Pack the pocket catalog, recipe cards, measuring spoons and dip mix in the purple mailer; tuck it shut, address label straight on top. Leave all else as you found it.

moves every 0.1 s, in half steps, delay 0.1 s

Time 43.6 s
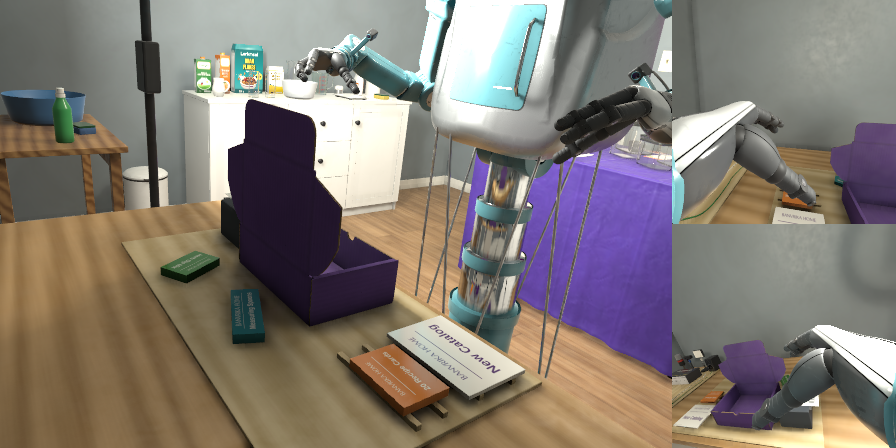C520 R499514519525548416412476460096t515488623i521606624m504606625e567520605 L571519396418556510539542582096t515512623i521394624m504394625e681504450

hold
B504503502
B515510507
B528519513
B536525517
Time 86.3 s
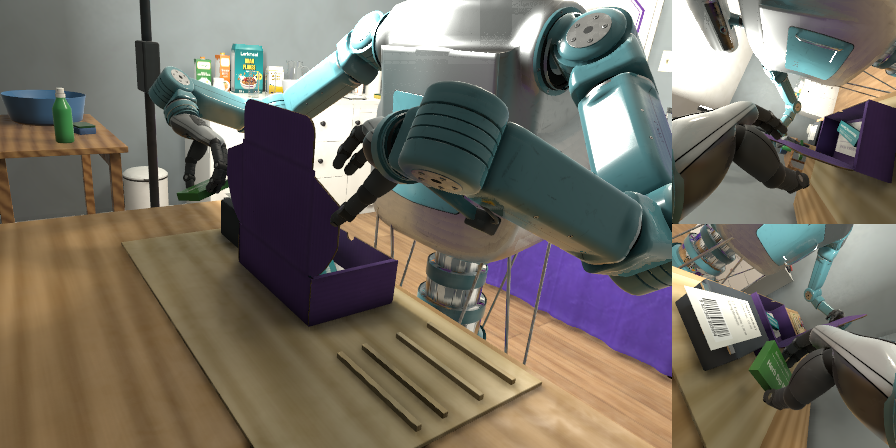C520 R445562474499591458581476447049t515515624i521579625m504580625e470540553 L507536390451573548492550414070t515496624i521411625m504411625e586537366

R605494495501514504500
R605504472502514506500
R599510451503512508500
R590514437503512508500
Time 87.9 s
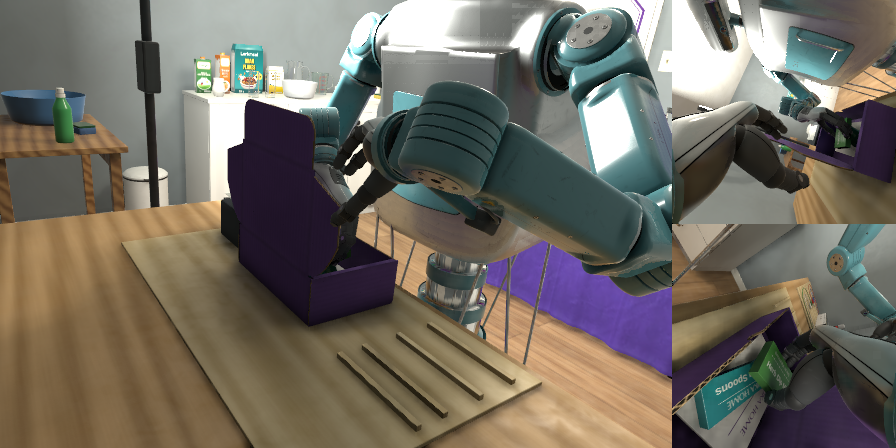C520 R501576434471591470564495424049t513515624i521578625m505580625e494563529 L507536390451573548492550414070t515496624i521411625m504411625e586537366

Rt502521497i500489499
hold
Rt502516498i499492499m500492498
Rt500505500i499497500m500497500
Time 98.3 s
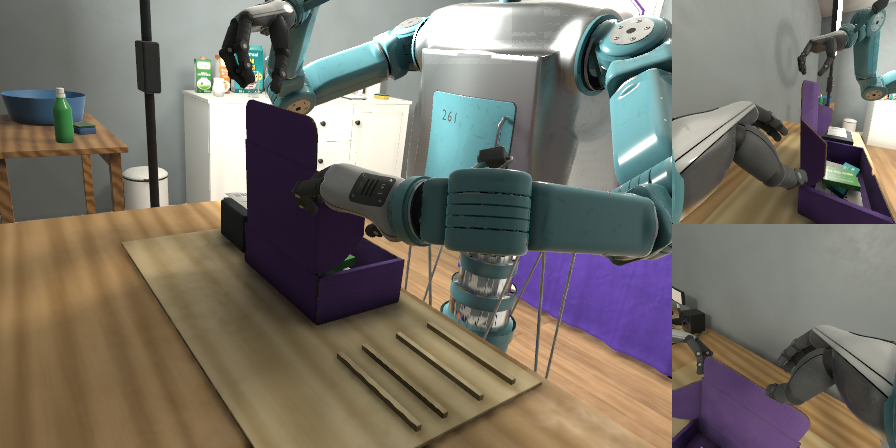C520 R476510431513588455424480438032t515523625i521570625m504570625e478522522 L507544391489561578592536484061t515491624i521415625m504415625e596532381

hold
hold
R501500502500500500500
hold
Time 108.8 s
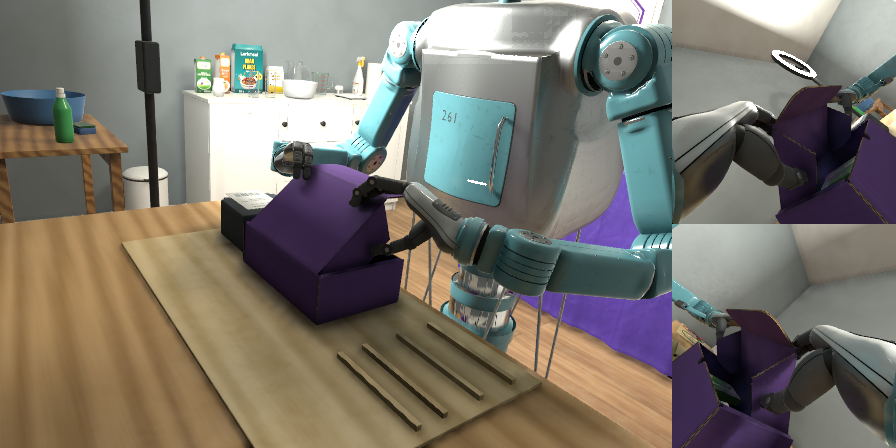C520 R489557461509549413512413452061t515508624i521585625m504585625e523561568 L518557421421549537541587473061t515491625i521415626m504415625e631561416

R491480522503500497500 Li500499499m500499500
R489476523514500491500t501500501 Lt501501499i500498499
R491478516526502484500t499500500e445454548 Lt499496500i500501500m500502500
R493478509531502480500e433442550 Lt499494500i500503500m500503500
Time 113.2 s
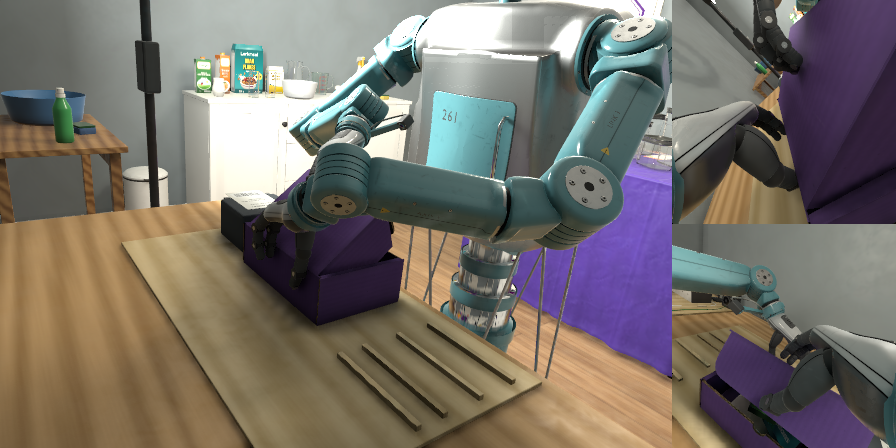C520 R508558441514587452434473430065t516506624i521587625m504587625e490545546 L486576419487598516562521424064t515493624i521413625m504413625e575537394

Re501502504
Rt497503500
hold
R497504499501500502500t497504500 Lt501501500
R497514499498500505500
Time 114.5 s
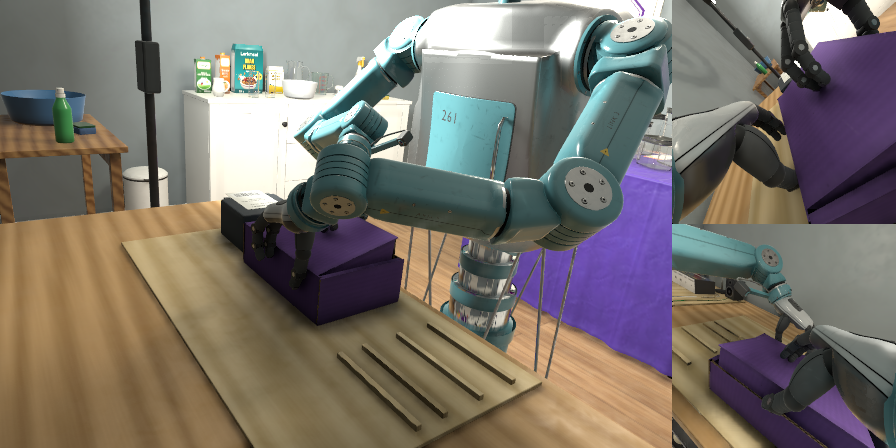C520 R511566443519588456432480429065t514509624i521586625m505593625e493548549 L486576419487598517562521424065t515493624i521413625m504413625e575537394

R512518508518500474500t501497500i500501500m499492500
R506514504513500483500m499492500
R503506501m499493501 L500498500
R502492499 L497478499
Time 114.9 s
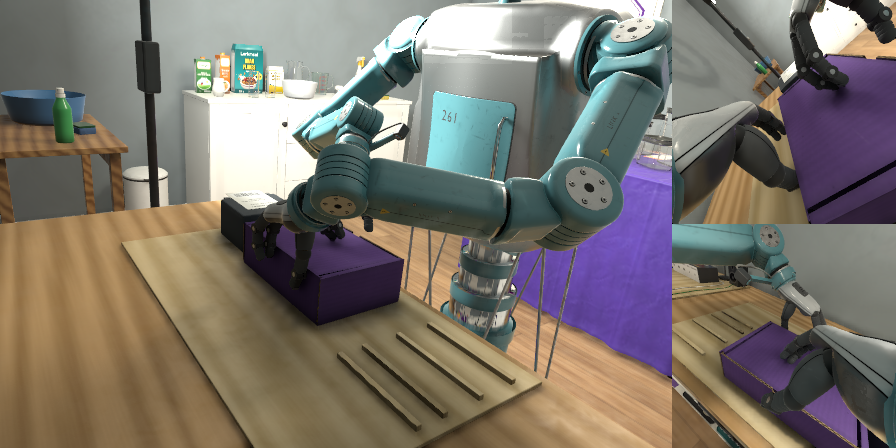C520 R514568445531588465431495428063t515508624i521586625m504588625e492547547 L486576419487598516562521424065t515493624i521413625m504413625e575537394

R500478500m500496501 L495456498
R500460500m501500500e483484487 L496432495
R500452500m500503500 L497422497
R500468500 L497444499
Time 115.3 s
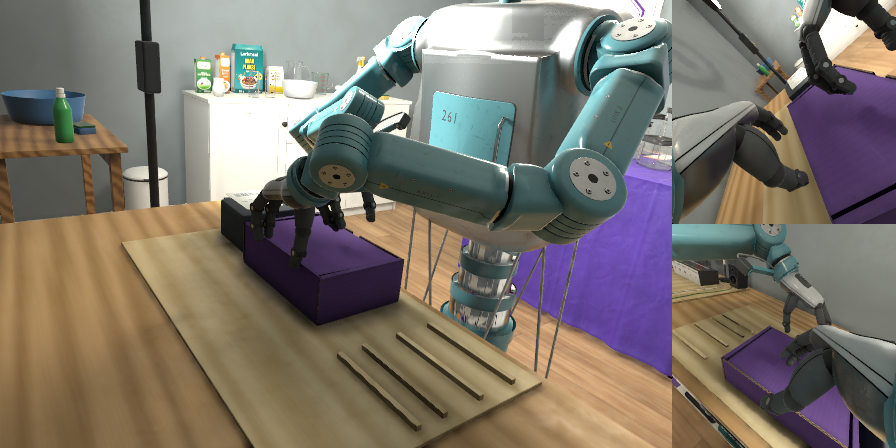C520 R514563445531588465431496428063t515507624i521586625m504584626e490546545 L485565418487598516562521424065t516493624i521413625m504413625e575534392

R500488500m500502500
R500498500
hold
hold
hold
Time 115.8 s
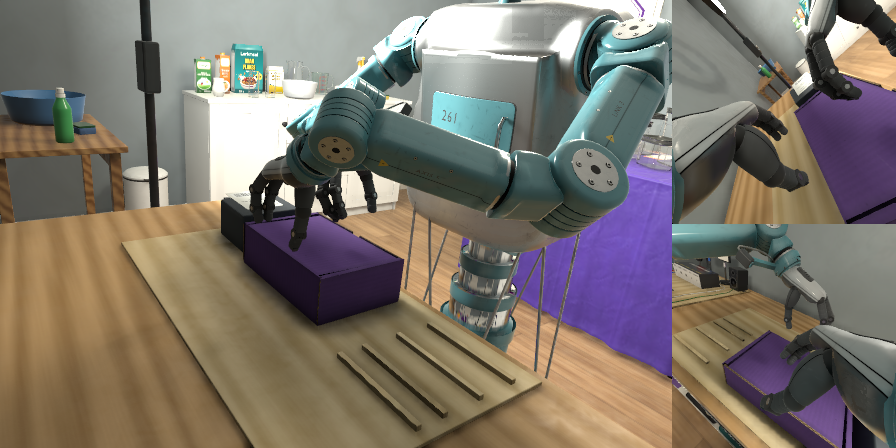C520 R514560445531588465431496428064t515507624i521586625m504586626e489544544 L485560418487598516562521424065t516493624i521413625m504413625e574531391

R499500498
hold
R497500499
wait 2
R500500500
Ri500501500
Rt500495501i501506501m500504500
Rt500488501i502513501m501510501
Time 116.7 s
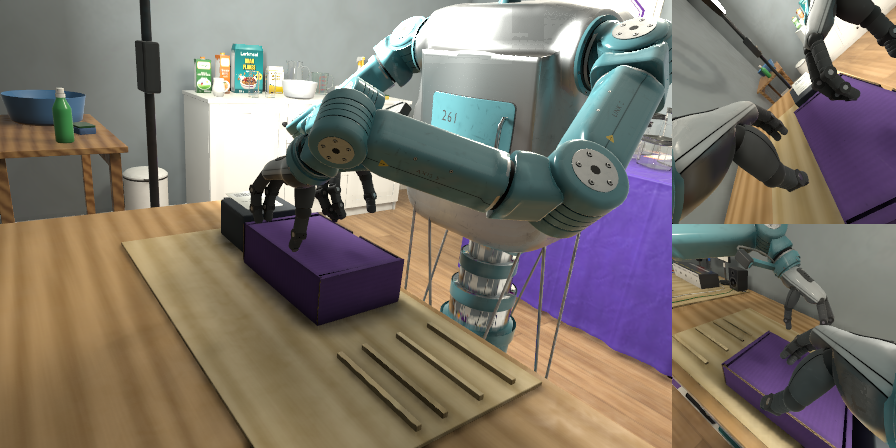C520 R514560445531588465431496428065t515507624i521587625m504586626e489544544 L485560418487598516562521424065t516493624i521413625m504413625e574531391

Rt500484499i502513500m502516500
Rt501487497i502511498m502515499
Rt501492498i501507498m501510499
Rt500496499
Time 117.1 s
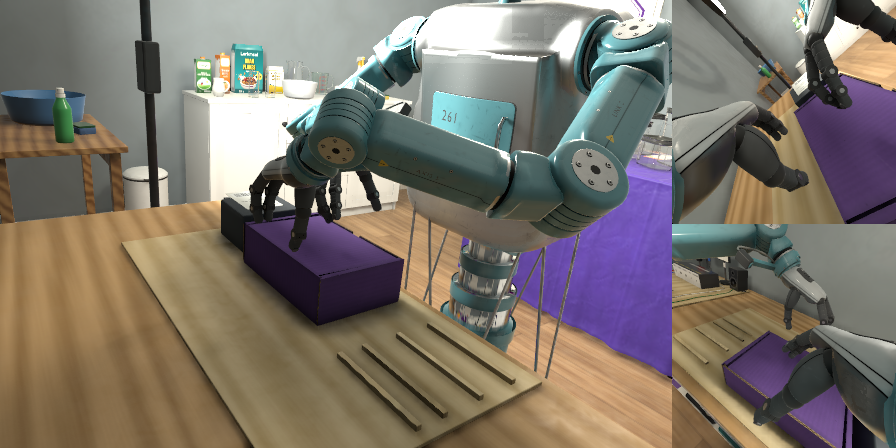C520 R514560445531588465431496428096t515490624i524603625m506603626e489544544 L485560418487598516562521424065t516493624i521413625m504413625e574531391

hold
hold
hold
R468496529503508486500t500505501i500491501m500495500 L508492497497486492500t500494500i500506500m500506500
R436492558505516473500t500511501i500485501m500489500 L512484493494472485500t500489500i500512500m500511500
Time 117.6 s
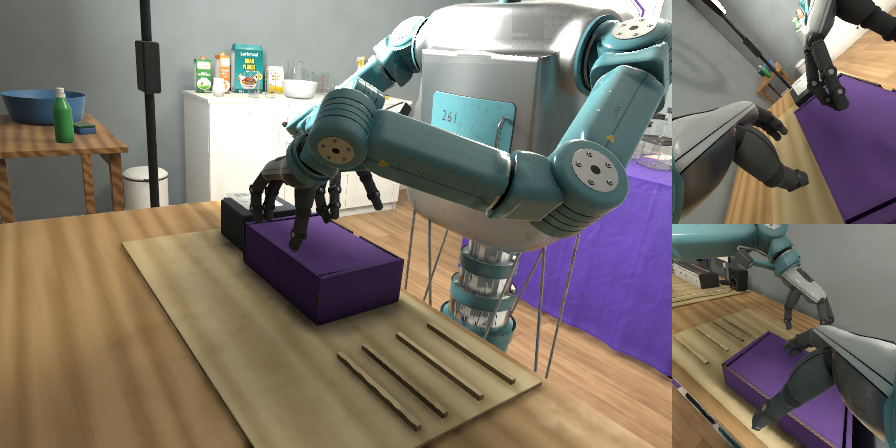C520 R513560446532588465430497428096t515488623i524605624m506606625e489544544 L485560418487598516563521425065t516493624i521413625m504414625e574531391

R421488574507518467500t500512501i500486501m500488500 L515478494494466483500t499488500i500512500m500512500
R421488576507518467500t500513500i500488500m500488500 L515478494494466485500t499489500i500512500m500512500e516482479
R423488573507520467500t500512500i500488500m500488500 L519478493497466486500t500490500i500512500m500512500
R427490574505520468500t500512500i500489500m500488500 L519476495497464486500t500490500i500512500m500512500
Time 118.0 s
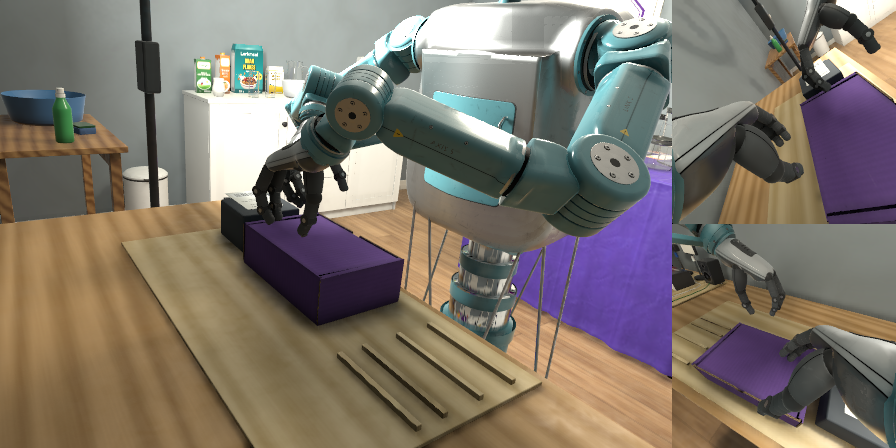C520 R497557461547580464423518439070t515503624i524587626m506591625e486537561 L489556417496599510581509442036t515480625i521429625m504429625e577529387

R429494573505518468500t500513500i500488500m500488500 L520478497499464485500t500490500i500505500m500505500
R430496571507518467500t500511500i500488500m500488500 L520478497500464487500t500496500i500505500m500505500
R435496567507518467500t500510500i500495500m500488500e503448554 L521480499500464489500t500496500
R440498563505518468500t500508500i500496500m500495500e507456547 L523482498499462492500t500498499i500503499m500502499
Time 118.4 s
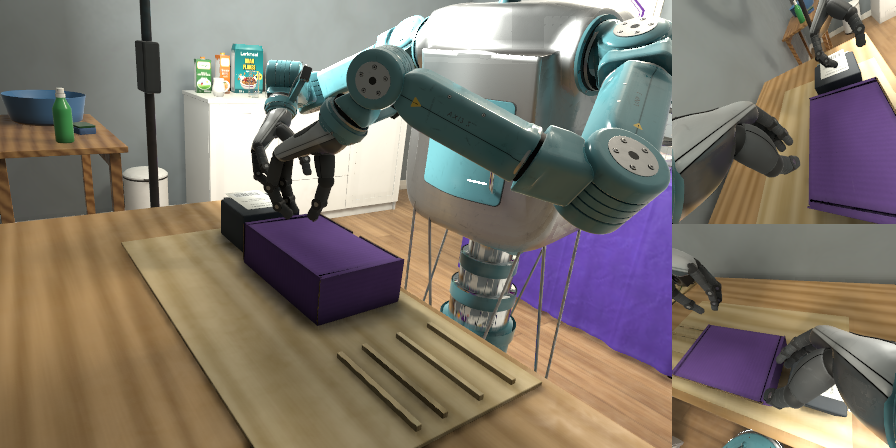C520 R483555476560569460422539451040t515518624i524572626m506575625e486526577 L494551416503600509594501466018t515470625i521438626m504438626e580527384

R441500560505520468500t500502500m500496500 L525484497499462492500t501488497i500508498m500504499
R447502558505520468500t500503500 L525488499499462492500t500498500i500501500m500501500
R450504555505518468500t500504499i500496499m500496499 L528492500500462494500t500493498i500504499m500503499
R453506552505518468500t500501500i500499500m500499500 L528494500499462496500t499503501i500496501m500499500
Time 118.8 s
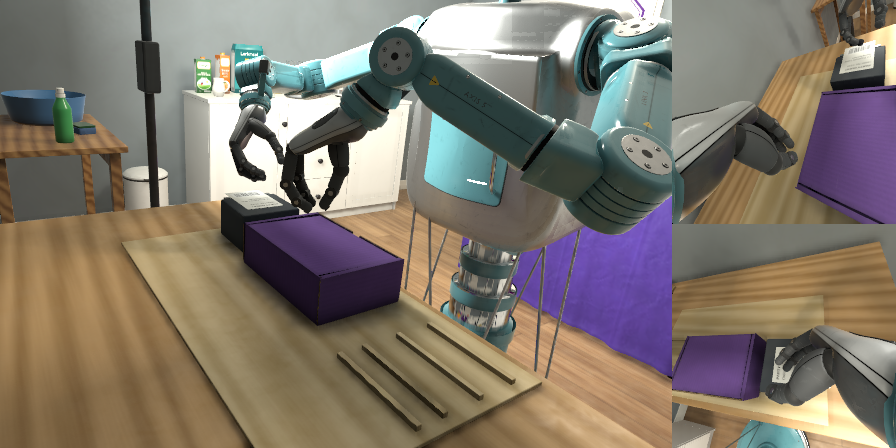C520 R471554488568556453427558464031t515523624i524569626m506570625e488518586 L499548416506599509600495493007t516464623i521443625m504441625e582526382

R457510546505518468500t500501500i500501500 L530498500497462499500
R460512542505518468500t500499500 L530504502497462499500m500498501
R465514538505520468500i500501500 L532510501496462500500t500502501
R468516535505520468500 L533514503494464500500
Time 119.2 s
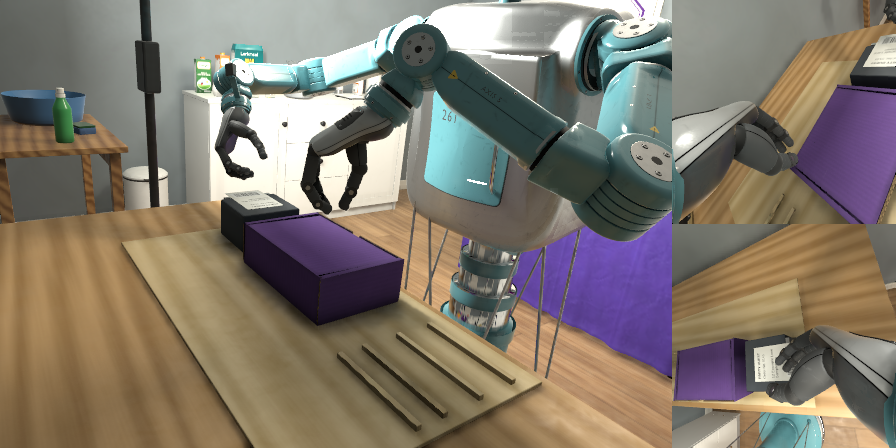C520 R462556498573540445439576475030t515524624i524569625m506569625e489517587 L505548416504600509597494522011t515466624i521440625m504440625e585527382

R473520531505518468500 L533520503494464500500
R476522526505518468500 L533526503492462501500
R479524523507520467500 L535532502490462502500
R484524519505520468500 L533534503490466502500
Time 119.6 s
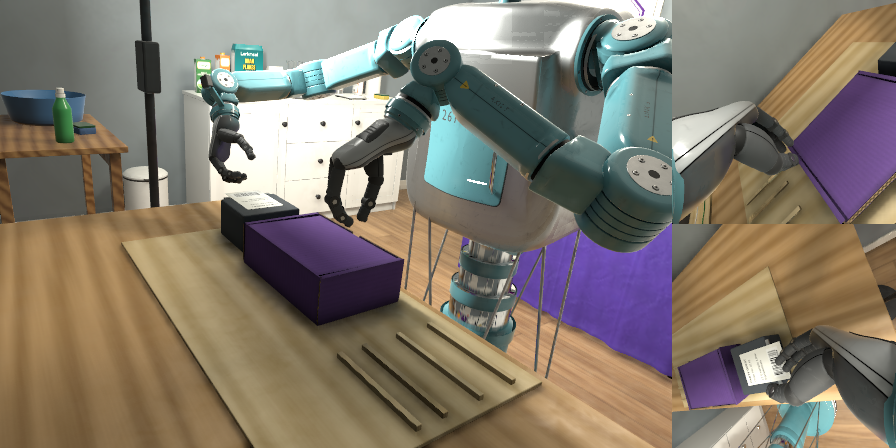C520 R456559504572525435457589486030t515524624i524569625m506569625e488519586 L513553416501600504588497548012t515467625i521440625m504440625e587531383

R488526515505518468500 L522522502494480500500
R491530510505518468500 L507508502
R493532505505520468500 L500502500
R497534503505520468500
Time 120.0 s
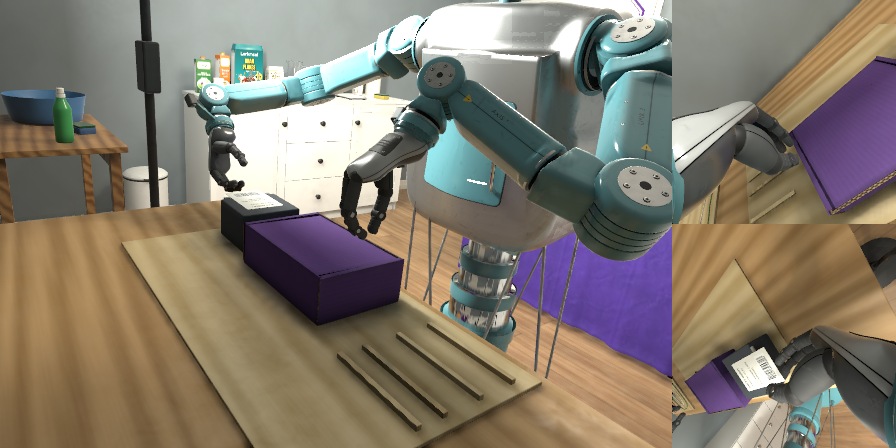C520 R453565506567511426478597494030t515524624i524569625m506569625e488522583 L516557416500600500581500559012t515467625i521440625m504440625e588535385

R502536499506520470500
R505536496507518472500
R505524496504510482500
R502508499502504493500
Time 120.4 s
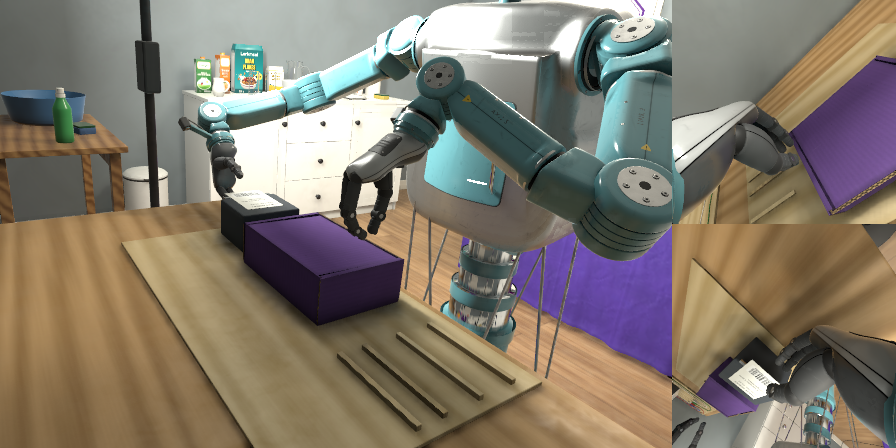C520 R453572506557501418499600500030t515524624i524569625m506569625e488526580 L516557416500600500581500558012t515467625i521440625m504440625e588535385

R500500500
hold
R499500498t500502500i500497500m500497500
R503500486t500504500i500495500m500495500
R506500476i500495500m500495500
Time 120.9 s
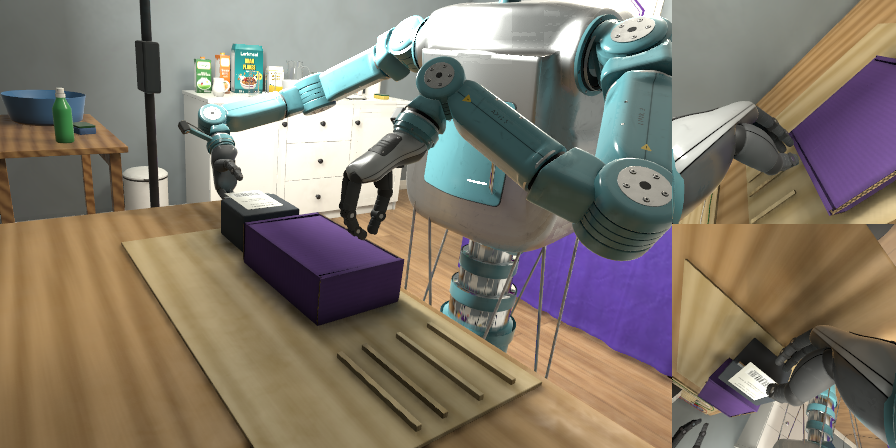C520 R453572505556500417500600500029t515524624i524569625m506568625e488527580 L516557416500600500581500558012t515467625i521440625m504440625e588535385

R512500474t500504500i500495500m500495500
R513500476t500503500i500495500m500495500
R514500480t500503500i500495500m500495500
R514500480t500503501i500495500m500495500
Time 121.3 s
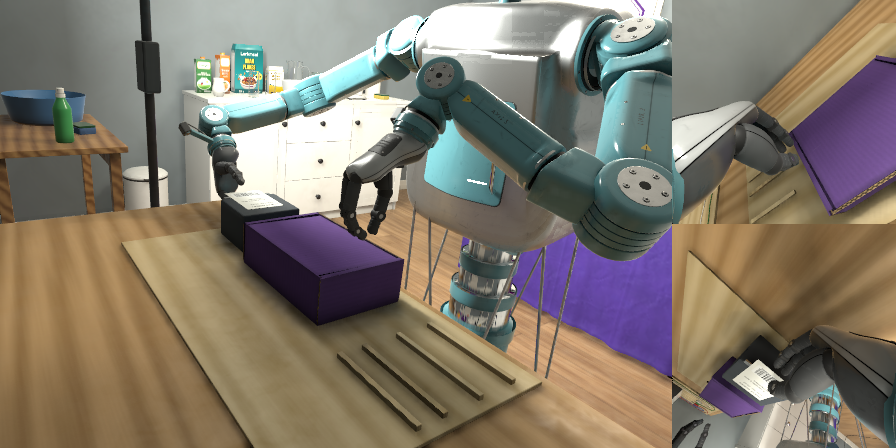C520 R456572500557500418500600500018t515529624i524562625m506562626e488528579 L516557416500600500581500558012t515467625i521440625m504440625e588535385

Rt500503500i500495500m500495500
R502500495t500504500i500494500m500494500
Rt500505500i500494500m500494500
Rt500505500i500494500m500495500
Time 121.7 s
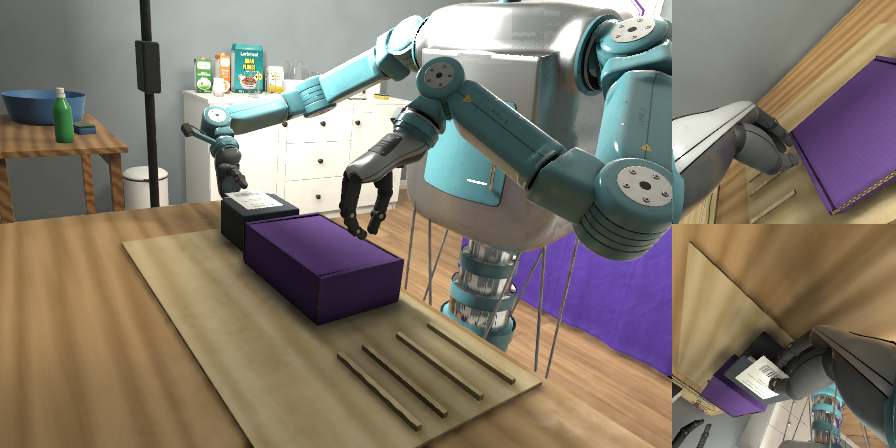C520 R457572498556500417500600500008t515532624i524556626m506555626e489529579 L516557416500600500581500558012t515467625i521440625m504440625e588535385

Rt500505500
Rt500505500
Rt500503499i499497499m500498499
Rt500509497i498494498m500495497
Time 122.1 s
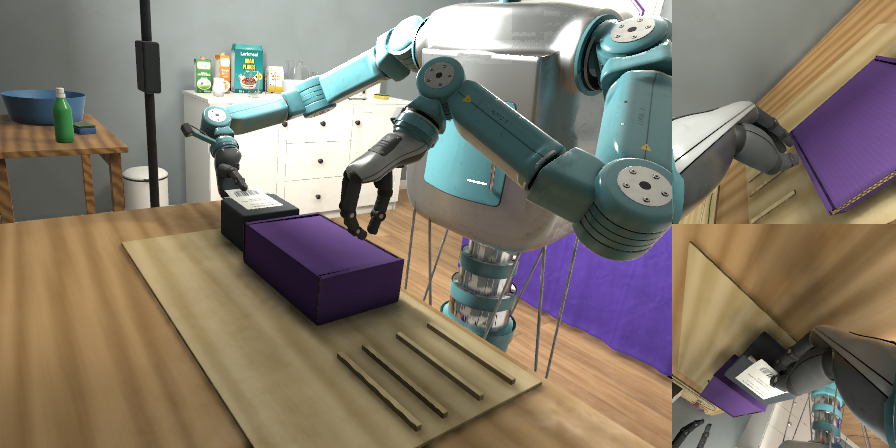C520 R457572498556500417500600500000t516537625i524551626m506551626e489529579 L516557416500600500581500558012t515467625i521440625m504440625e588535385

Rt501514494i497491496m500492495
Rt501516493i497491496m499492495
Rt502517494i497490496m499492496
R501500502t502516494
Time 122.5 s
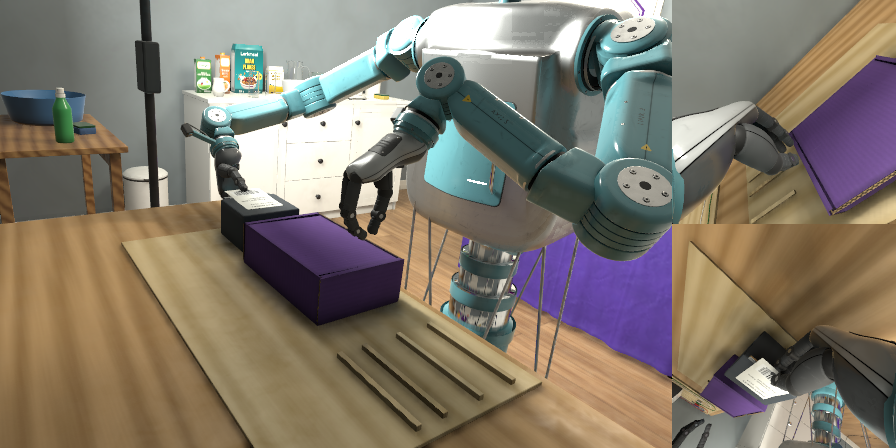C520 R457572497557500417500600500000t515539624i523549625m507549625e489529579 L516557416500600500581500558012t515467625i521440625m504440625e588535385

R501498502
R501488502
R500474500
R499460503
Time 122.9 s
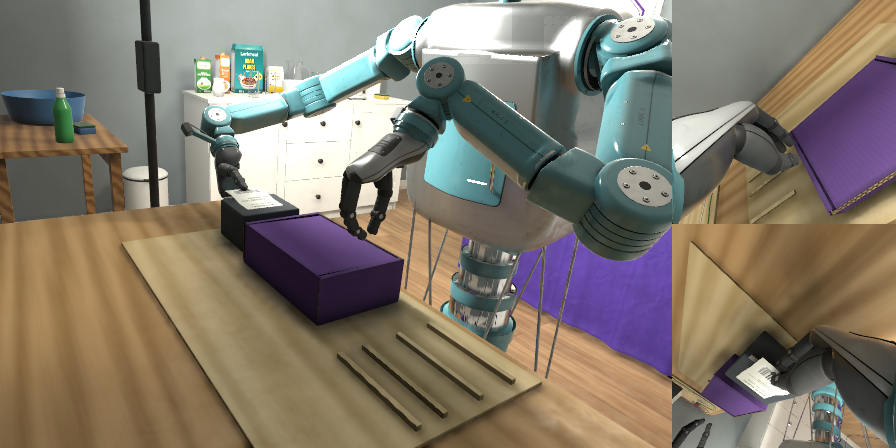C520 R457571497556500417500600500000t515539624i523549625m507549625e489528579 L516557416500600500581500558012t515467625i521440625m504440625e588535385

R500452500
R501446497
R505444492
R522458468503498501500e494480507
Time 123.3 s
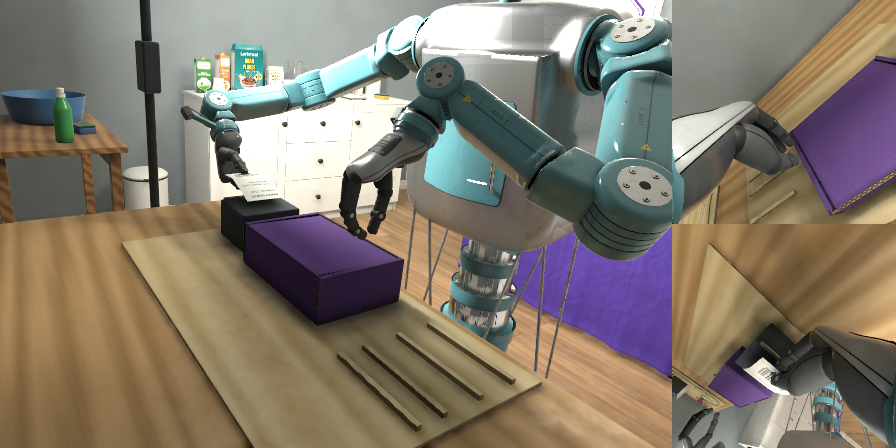C520 R457561497556501417500600501000t515539624i523549625m507549625e488524582 L516557416500600500581500558012t515467625i521440625m504440625e588535385

R539476445506498504500i498492497m498492496
R552490427509500507500
R558496419509500507500
R559498416509500507500
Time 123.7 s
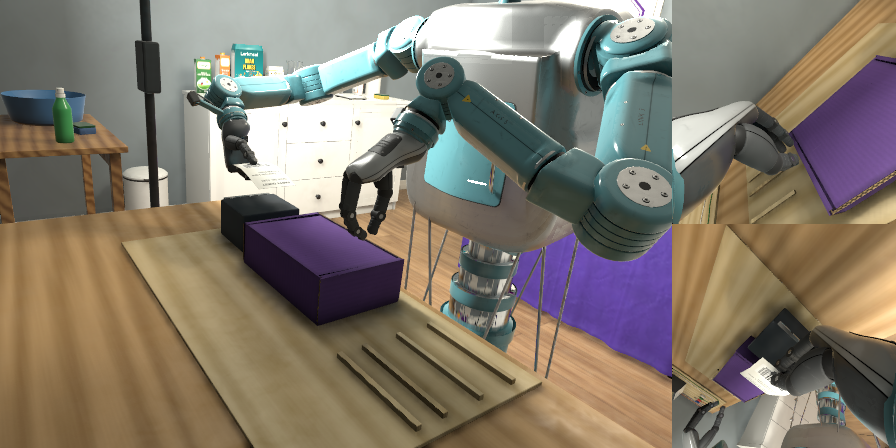C520 R465555487557506418497600505000t515539624i523549625m506549625e486522581 L516557416500600500581500558012t515467625i521440625m504440625e588535385

R559498416511500507500
R559498416511498507500
R559498416512498508500
R559498416512500508500
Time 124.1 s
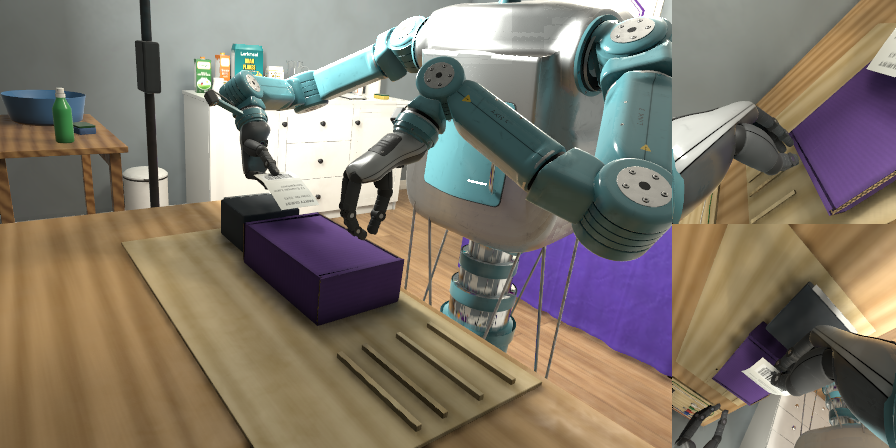C520 R478555469557515419492599512000t515539624i523549625m505549625e483526572 L516557416500600500581500558012t515467625i521440625m504440625e588535385

R557496417509500507500
R557496417509500507500
R554498422509500507500
R535498451506500504500
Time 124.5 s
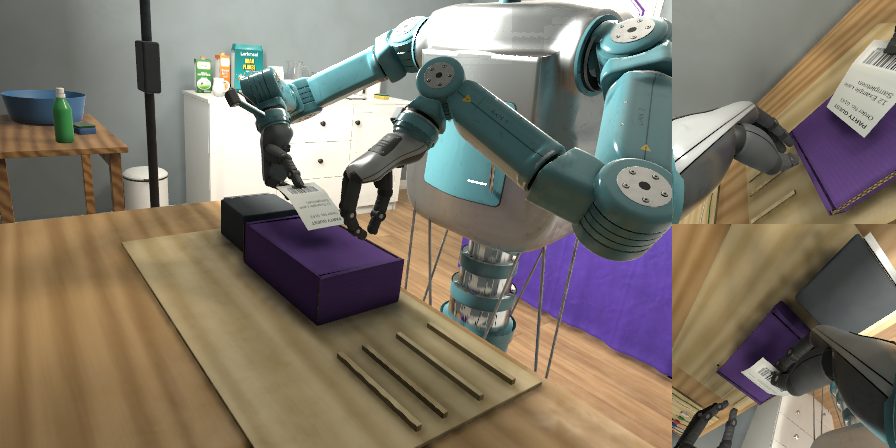C520 R490555452556524421486597520000t515539624i523549625m505549625e480530555 L516557416500600500581500558012t515467625i521440625m504440625e588535385

hold
R500500500
R501500502500500500500
hold
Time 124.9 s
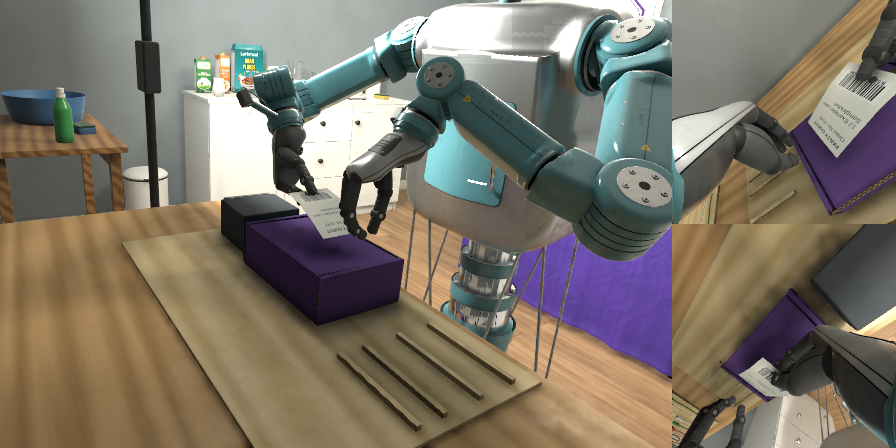C520 R494555446556527422484596522000t515539624i523549625m505549625e479531548 L516557416500600500581500558012t515467625i521440625m504440625e588535385

R500502500 L499502503
R498514501503500501500 L486508520
R498528501503502503500 L471516538
R499534503504502505500 L464520547e454510532
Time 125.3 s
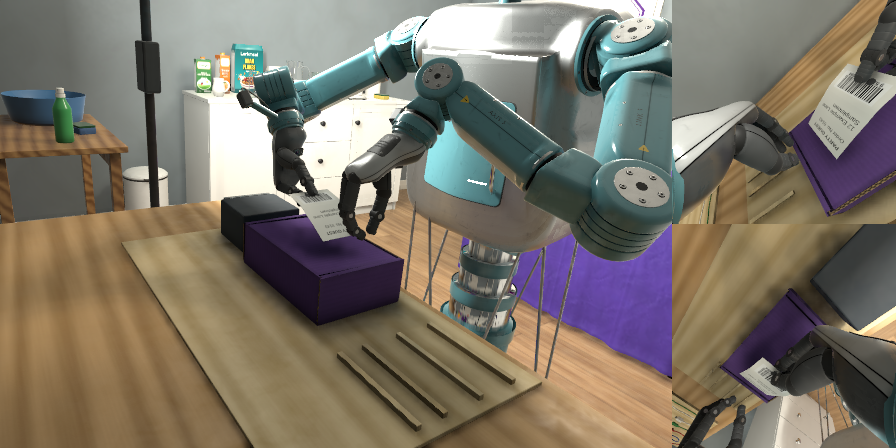C520 R494556446556528422483596523000t515539624i523549625m505549625e479531548 L515558418500600500581500558012t515467625i521440625m504440625e586535386

R501532502504502505500 L464522547e457508533
R501520502503502503500 L471522543e466510530
Rt501516494m500493496 L478522534
R501500497 L487526517
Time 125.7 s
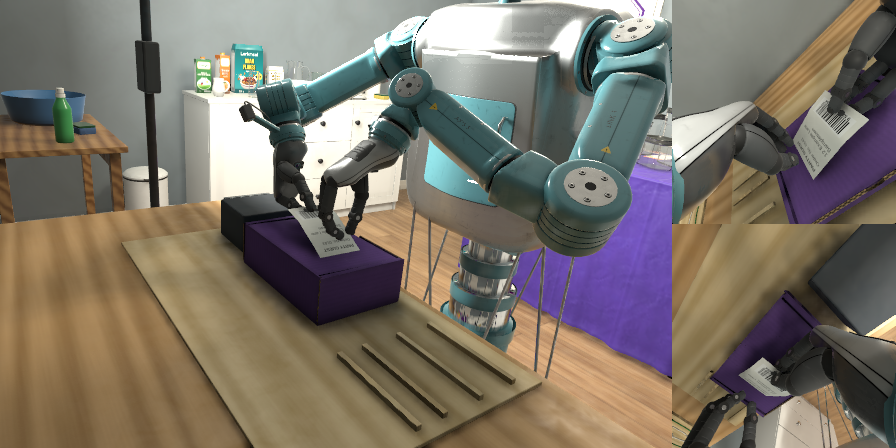C520 R494562446554532422481595526000t515539624i523549625m505549625e480533548 L508562427501600500581499558012t515467625i521440625m504440625e578538393

L496528506
R503500497 L500528500
L500526500
R500500500 L500516500
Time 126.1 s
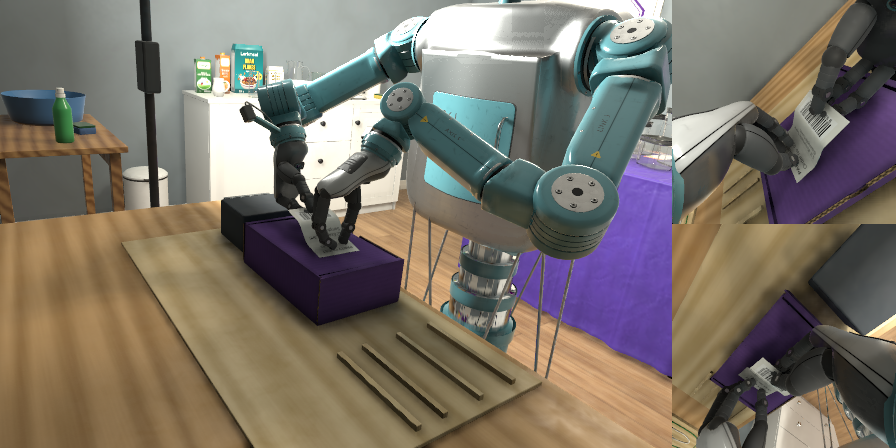C520 R495562445554532422481595526000t515539624i523549625m506549625e480533548 L506568430500600500581500558012t515467625i521440625m504440625e577540395

hold
hold
Rt500508497i499496498m500496498
Rt501500500i500501500m500499500
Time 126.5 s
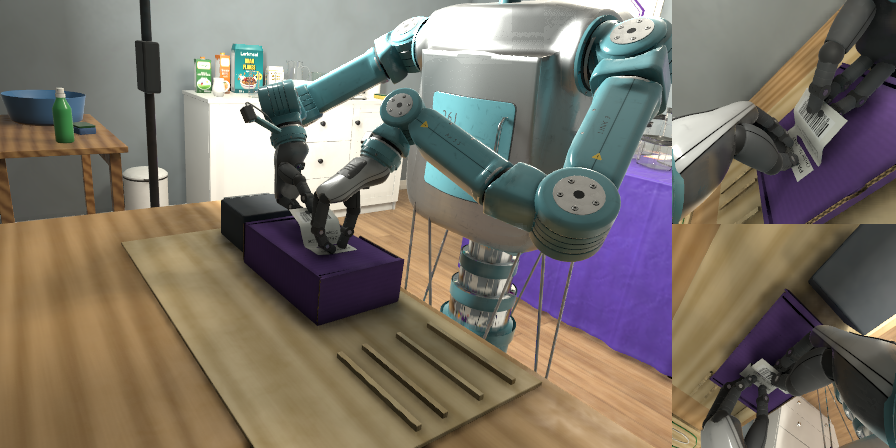C520 R495563445554532422481595526000t515539624i523549625m506549625e480533548 L506569430500600500581500558012t515467625i521440625m504440625e578541395

Rt500499500m500501500
Rt500499500i500503501m500502500
Rt500499500i500504501m500503500
Rt500499500i501506502m500503500 Li501498500
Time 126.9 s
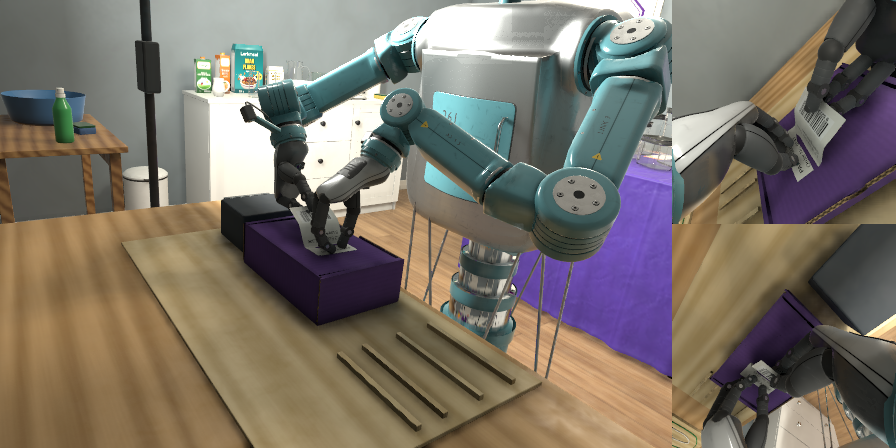C520 R495562445554532422481595526000t515536625i523548625m506550625e480533548 L506569430499600500581500558012t515467625i521440625m504440625e578541395

Rt500493499i500510499m500510500 Lt501500499i501498501
Rt500494500i501515500
Rt500497500i501515498
Rt500501500i501512498 Li500498501
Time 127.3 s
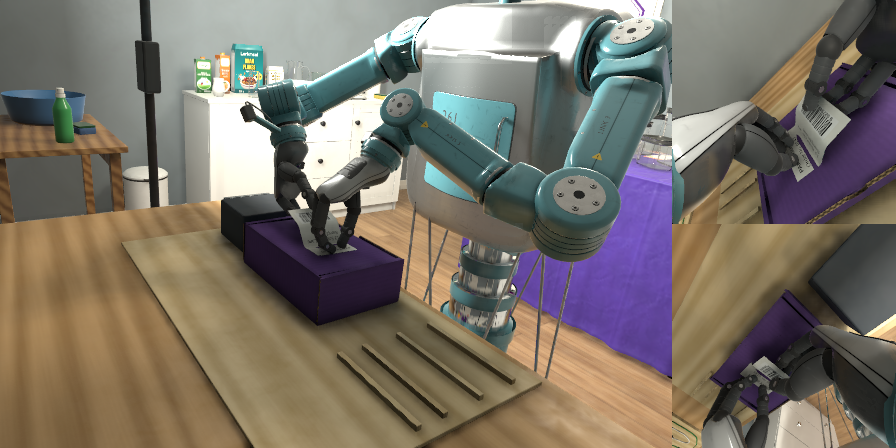C520 R495562445554532422481595526012t515531624i523557625m506559625e480533548 L506569430499600500581500558011t516466624i521440625m504440625e578541395

Rt500502500i501506499 L502508499499500498500t499500501
Ri500497501
R497500503i500494502 Li500497501
R492500512
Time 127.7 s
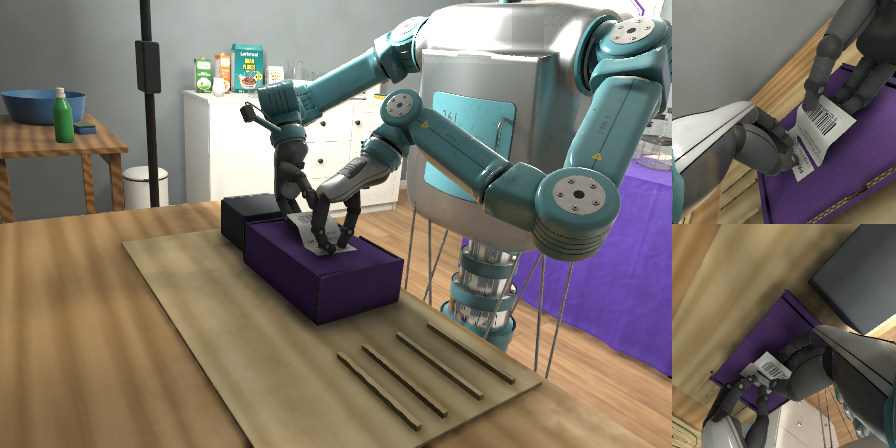C520 R495562446554532422481595526017t515532624i524567624m506561625e480533548 L506569430499600500581501558012t515467624i521441625m504440625e578541395

R485500518
R484500521
R482500521 Li500496501
R481498524i500497499 L502508499
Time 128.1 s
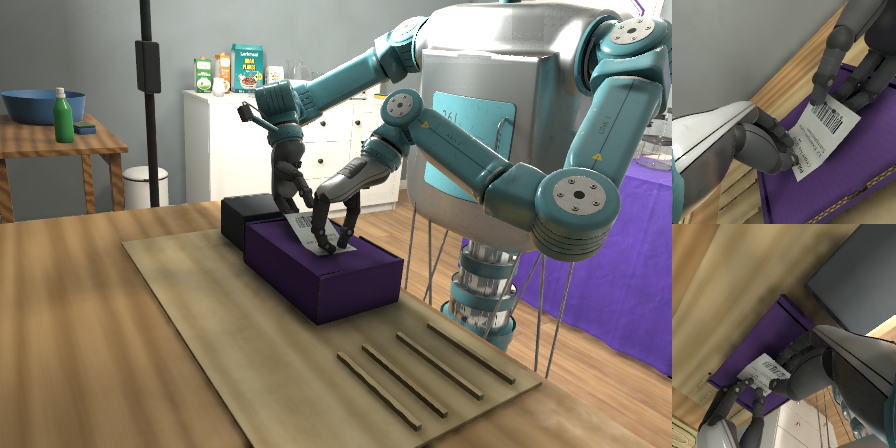C520 R493563448554532422481595526017t515532624i524563626m506564626e480532551 L506569430499600500581501558011t515467625i521441625m504440625e578541395

R483500523m500497498
R483500523m500497498
R480496527m500497498
R475494535i499497499m500499500e497480533 L502508499i499496501
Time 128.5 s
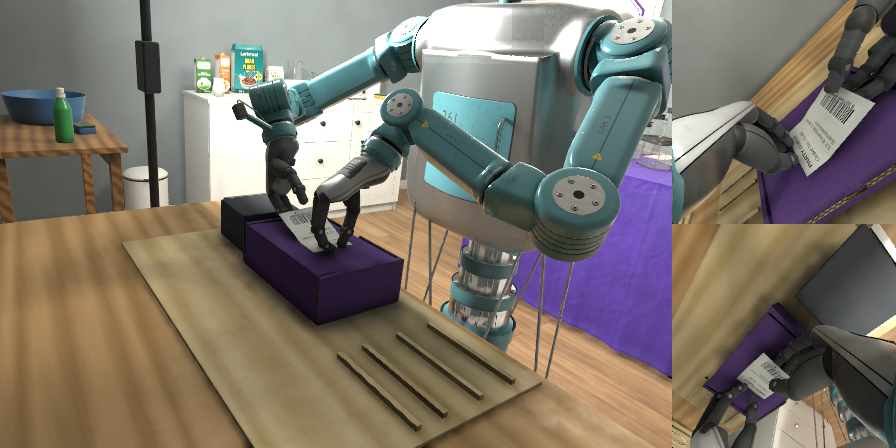C520 R490563453554532422481595526015t515532624i524562626m506561625e480531555 L506569430499600500581501558012t515467625i521440625m504440625e578541395

R469488543m500501501 Li499497500
R465476549i499499500
R461466557
R457456563m500501500
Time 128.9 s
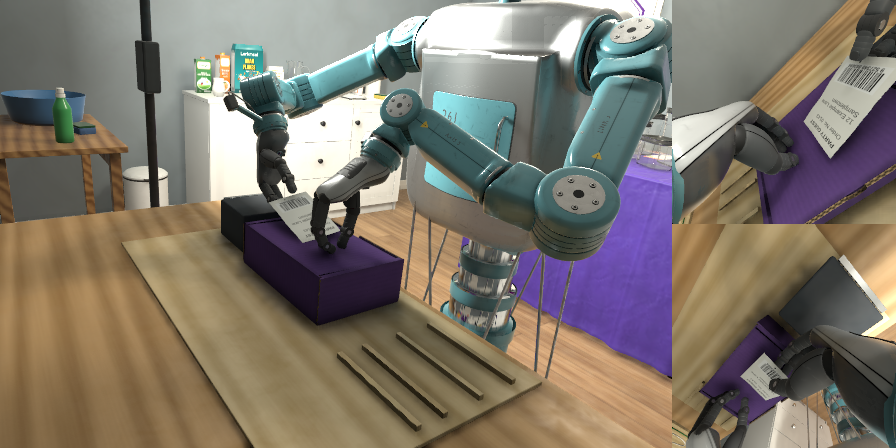C520 R483560461553532422481595526013t515532624i523560625m506561625e480527563 L506569430499600500581501558012t515467625i520439625m504440625e578540396

R464462552i500501500
R482480526 Li501498501
hold
R499500498i501501501 Lt500501499
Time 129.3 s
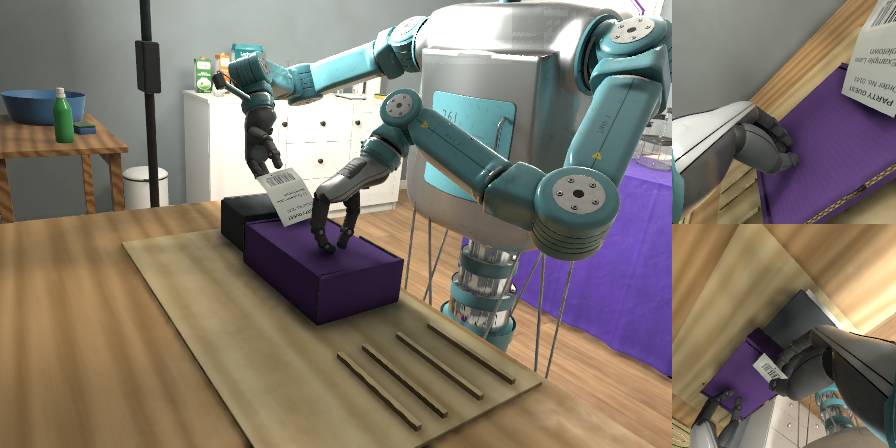C520 R477552472553532422481595526014t515532624i523560625m506561625e480521571 L506569430500600500581501558012t515466625i521439625m504440625e578540396

hold
hold
Li500498501
Lt500500501
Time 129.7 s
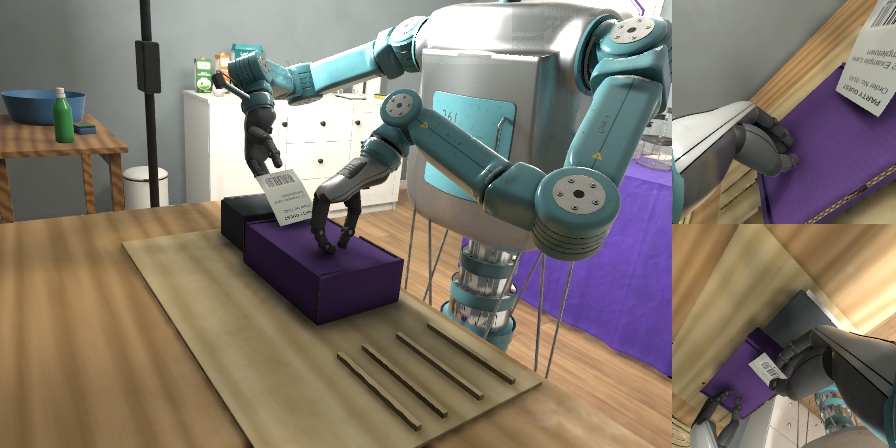C520 R477552471554532422481595526014t515532624i524562626m506562625e480521571 L506569430499600500581501558013t515467624i521439625m504440625e578540396

hold
hold
Ri500500499
Rt500503500i500498499m500498500 L502504499
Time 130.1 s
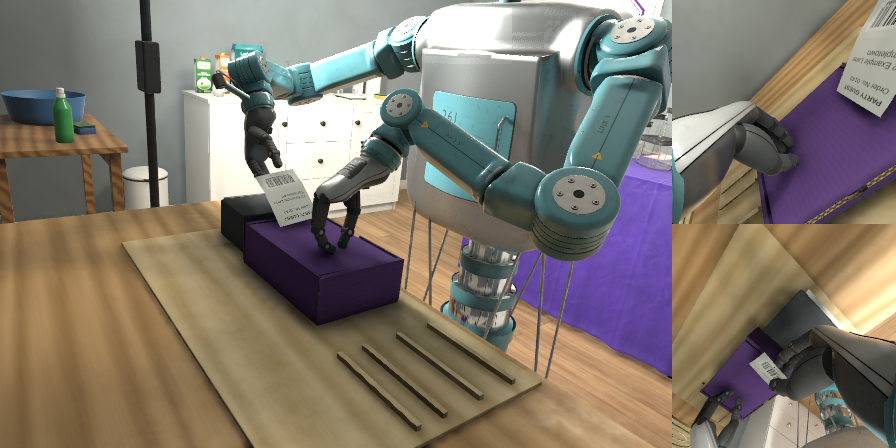C520 R477552471554532422481595526014t515532624i524561626m506562625e480521571 L506569430499600500581501558013t515467625i521440625m504440625e578540396

R500498500t500505500i500499500m500495500 L505486496i500498501
R500496500i500501500 L508468488
R500494500t500504500i500501500m500495500 L519458472i500501500
R500494500t500504500m500495500 L534460453i500502499
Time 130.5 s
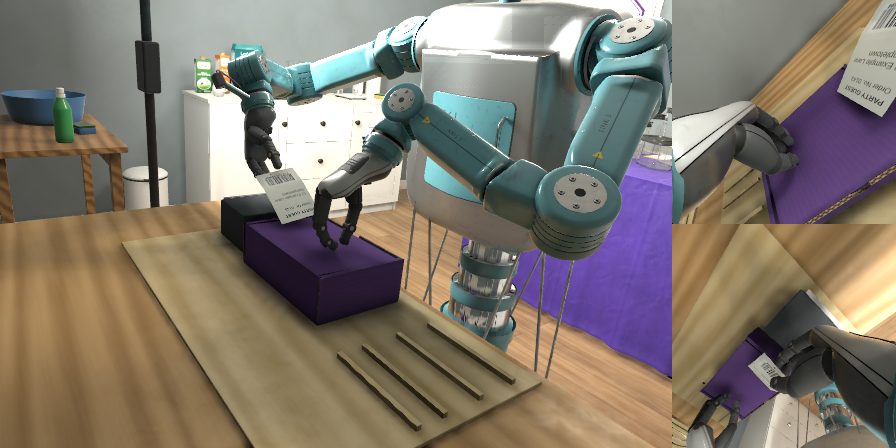C520 R477552471554532422481595526008t515536624i524561625m506558625e480521571 L507566429500600500581500558014t515467625i521438626m504440625e578539395

R500494500t500504500m500495500 L542462442e545476454
R500494500t500504500m500495500 L541466442e547474455
R500494500t500502500m500499500 L525478465
R500494500t501503499i499498500m500499499 L510492488
